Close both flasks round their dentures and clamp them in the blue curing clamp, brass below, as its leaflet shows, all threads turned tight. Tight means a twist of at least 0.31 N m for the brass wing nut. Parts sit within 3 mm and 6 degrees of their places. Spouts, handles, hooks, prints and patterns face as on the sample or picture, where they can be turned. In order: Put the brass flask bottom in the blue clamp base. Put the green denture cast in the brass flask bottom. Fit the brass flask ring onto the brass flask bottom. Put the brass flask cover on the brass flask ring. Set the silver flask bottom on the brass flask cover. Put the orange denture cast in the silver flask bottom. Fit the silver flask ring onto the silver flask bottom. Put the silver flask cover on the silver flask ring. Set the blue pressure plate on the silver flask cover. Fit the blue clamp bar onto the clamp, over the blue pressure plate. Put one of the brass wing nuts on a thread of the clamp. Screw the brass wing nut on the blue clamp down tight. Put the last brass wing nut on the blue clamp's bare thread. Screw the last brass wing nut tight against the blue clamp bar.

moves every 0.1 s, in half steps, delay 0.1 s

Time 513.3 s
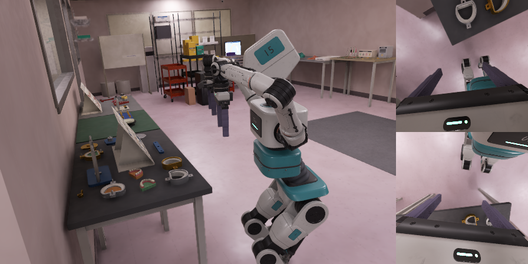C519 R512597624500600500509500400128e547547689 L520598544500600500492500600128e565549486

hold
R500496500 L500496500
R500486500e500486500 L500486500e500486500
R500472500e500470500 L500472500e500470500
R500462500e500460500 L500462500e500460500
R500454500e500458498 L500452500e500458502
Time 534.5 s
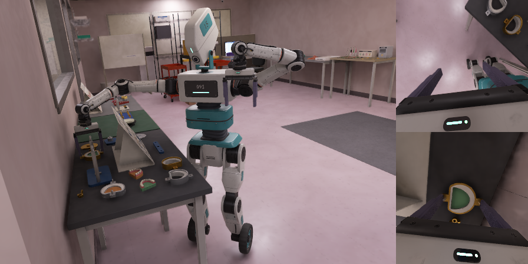C519 R331651639500600500410500456116e375565697 L545583588500600500408500540128e616535607

R505440497500524500500
R509416499500542500500
R509412499498550501500
R507422500498552501500
R507430500500552500500
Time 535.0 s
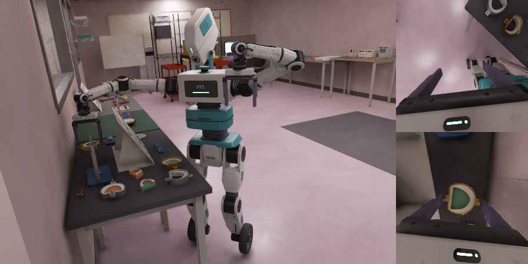C519 R332634639500600500401500488116e376561700 L545582588500600500408500540128e616535607

R507432500500554500500
R507434500500554500500
R508436502500554500500
R507436500500554500500
R507436500500552500500
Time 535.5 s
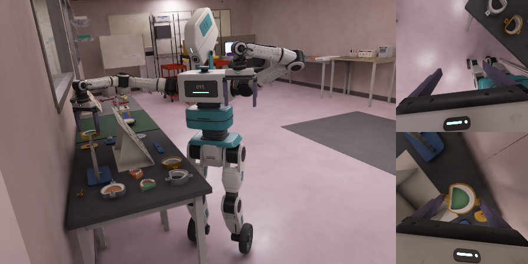C519 R334616639500600500408500540116e376556701 L545582588500600500408500540128e616535607

R507436500500552500500
R507436500498554501500e507474496
R507436500498554501500e507470493
R510434501500554500500
R510430501500554500500
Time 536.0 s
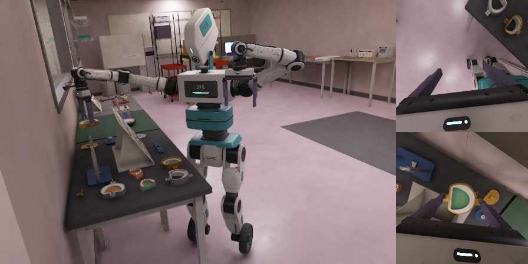C519 R336600640500600500440500580116e378550700 L545582588500600500408500540128e615536607

R509428499500552500500
R507424500500550500500
R508426502501544502500
R507442500501530502500
R504464499500516500500
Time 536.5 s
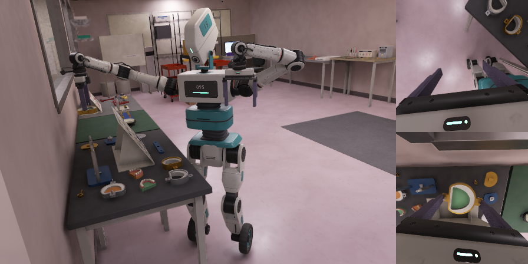C519 R338581640500600500483500598116e381542695 L545582588500600500408500540128e615535607

R503482501500508500500
hold
hold
hold
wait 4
R503494501 B499500504
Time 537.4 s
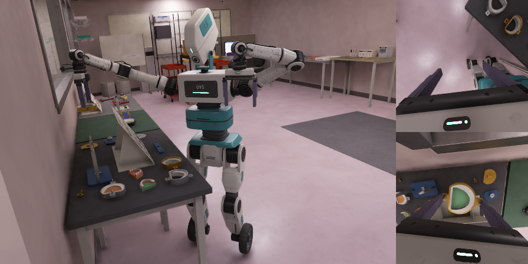C519 R338578640500600500488500599116e382540693 L545582588500600500408500540128e615535607

B498500515
B496500530
R505494497 L504500500 B494500544
B492500556
R504494498 L504500503 B490499564
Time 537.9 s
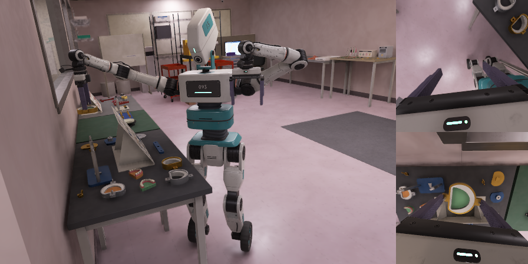C519 R345578623500600501477500597116e382540684 L557582594500600500405500530128e623535617

R502492499498498501500 B490499568
B490499567
B491500563
B492500555
B494500543
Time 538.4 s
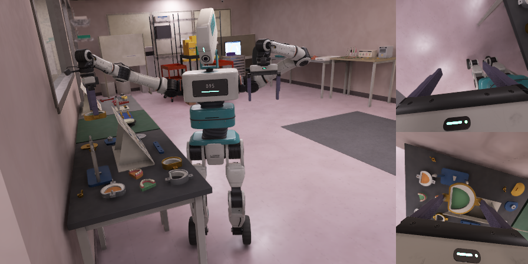C519 R368578588500600500453500588116e389540656 L580582614500600500400500505128e638536653

L500500500 B496499529
R499496504500502500500 B498500514
R497496505 L498500498
hold
hold
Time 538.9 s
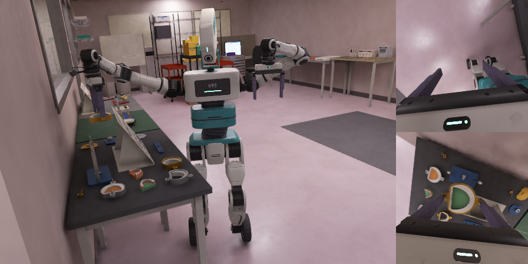C519 R376578579500600500447500585116e393540646 L586583620500600500400500497128e642536667

hold
hold
R498508500500508500500
R495526497500518500500
R489548495500532500500
R487562494500544500500
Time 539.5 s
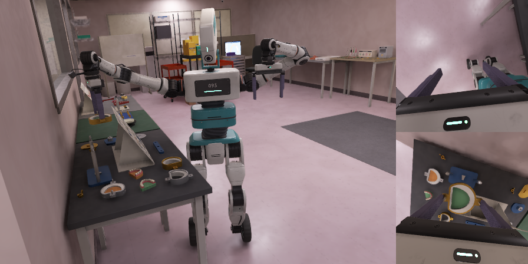C519 R376581579500600500453500588116e392542647 L586583620500600500400500498128e642535666

R487566494500550500500
R489562494498552500500
R491556493498552500500
R489554495500552500500
R489552495500554500500
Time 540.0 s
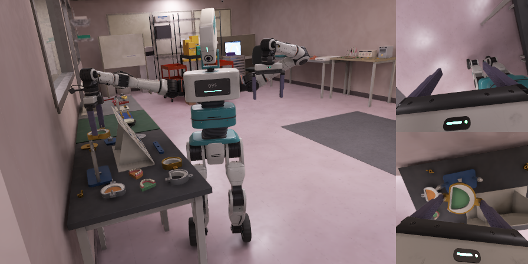C519 R372600577500600500499500600116e388550649 L586582620500600500400500498128e642535666

R489552495500554500500
R491550493500552500500
R491550493500552500500
R489552495500554500500e500512498
R487554496500554500500e501512494
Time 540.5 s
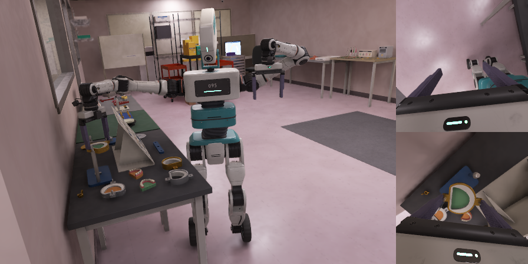C519 R369616575500600500549500587116e387555648 L586582620500600500400500497128e642535666

R489558494500552500500e501522492
R489560494500552502500
R487564494500550502500
R487562494500544500500
R491546495500530500500
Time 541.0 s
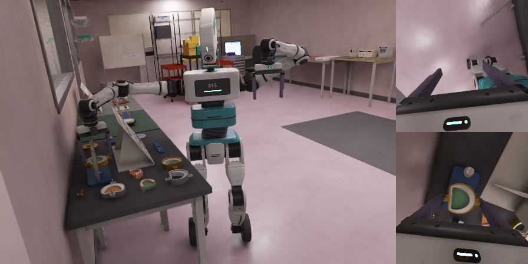C519 R365635573500600500585500552116e387561645 L586583620500600500400500497128e642535666

R497526496498514500500
R500506500498504500500
R500496502
hold
hold
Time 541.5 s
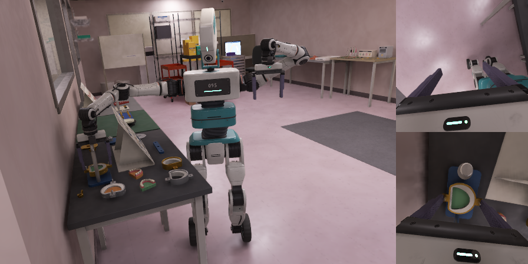C519 R364643573500600500592500539116e388564643 L586582620500600500400500497128e642535666

hold
hold
hold
R500492500
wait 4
R502498502
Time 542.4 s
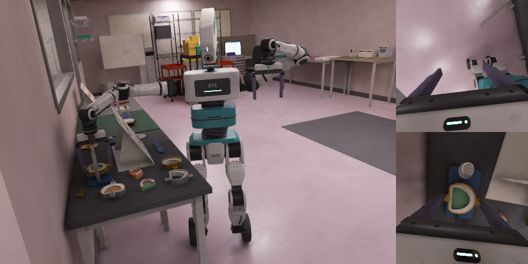C519 R364643572500600500592500539116e388564643 L586583620500600500400500498128e642535666

R502500502
R500500502500502500500
R500500500
R502502500
R502504500
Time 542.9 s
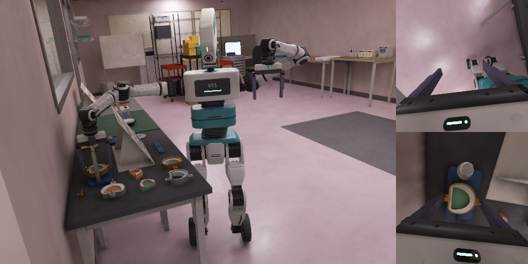C519 R364644573500600500592500538116e388564643 L586582620500600500400500498128e642535666

R500506502
R500506502
R500506502
R500502500
hold
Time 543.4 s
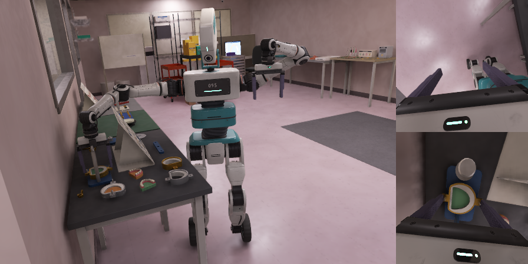C519 R364647573500600500592500538116e388565643 L586582620500600500400500498128e642535666

hold
R500496500
hold
hold
hold
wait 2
